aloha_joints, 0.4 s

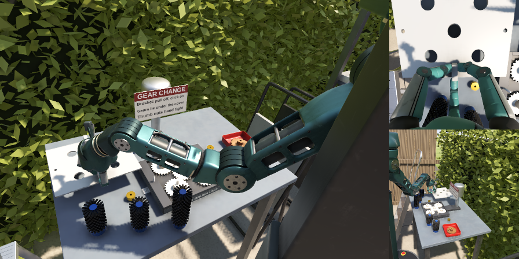R joints -102 34 75 -6 -55 163, 9 599 89, 24 30 -93, 40 -90 -19, 19, tips 0 -12 151, 12 7 152, -23 14 150. Torso joints 691. Base. Camera -390 206 624, 79 22 -57, 33 -94 10
[-1.777, 0.585, 1.310, -0.112, -0.960, 2.853, 0.13, 0.000, -0.012, 0.151, 0.012, 0.007, 0.152, -0.023, 0.014, 0.150, 0.691, 0.000, 0.000, 0.000]

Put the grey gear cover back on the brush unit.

[-1.782, 0.573, 1.322, -0.127, -0.949, 2.856, 0.15, 0.001, 0.017, 0.130, -0.023, -0.016, 0.117, 0.010, -0.006, 0.127, 0.702, 0.000, 0.000, 0.000]
